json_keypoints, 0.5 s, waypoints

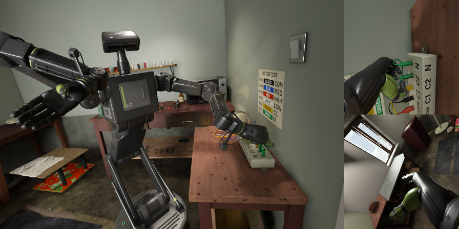R 411 -402 401, 89 -44 -14, -46 -84 -28, 96, tips 15 -12 123, 21 106 124, 4 106 125, -13 107 122, -28 104 102. L 621 297 69, -8 74 -67, -99 -11 -1, 10, tips 17 -29 106, 17 -66 108, 6 -43 72, -10 -41 63, -21 -39 57. Base. Camera 908 -407 449, -76 59 -27, 64 76 -13
{"right": {"points": [304.1, -349.2, 417.8, 437.3, -352.8, 417.5, 384.2, -450.7, 385.3], "thumb": [14.9, -12.1, 123.0], "index": [21.1, 105.7, 124.2], "middle": [3.9, 106.3, 125.3], "ring": [-12.6, 106.7, 121.6], "little": [-28.2, 104.4, 102.2]}, "left": {"points": [630.6, 208.5, 150.0, 606.4, 295.1, 69.1, 636.6, 298.4, 69.3], "thumb": [17.0, -29.3, 105.5], "index": [17.3, -66.1, 107.8], "middle": [6.4, -43.4, 71.6], "ring": [-10.0, -40.6, 62.6], "little": [-21.3, -39.2, 57.0]}, "base": [0.0, 0.0, 0.000]}

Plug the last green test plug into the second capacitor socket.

{"right": {"points": [302.7, -349.5, 418.0, 435.9, -353.0, 418.0, 382.8, -451.0, 385.7], "thumb": [14.9, -12.0, 123.1], "index": [21.1, 105.6, 124.3]}, "left": {"points": [625.1, 201.8, 172.6, 600.5, 289.1, 91.9, 637.2, 291.9, 92.1], "thumb": [17.2, -24.7, 106.1], "index": [16.3, -70.1, 107.8], "middle": [6.4, -43.4, 74.6], "ring": [-10.0, -40.6, 66.2], "little": [-21.5, -39.3, 59.7]}, "base": [-0.1, 0.0, 0.001]}
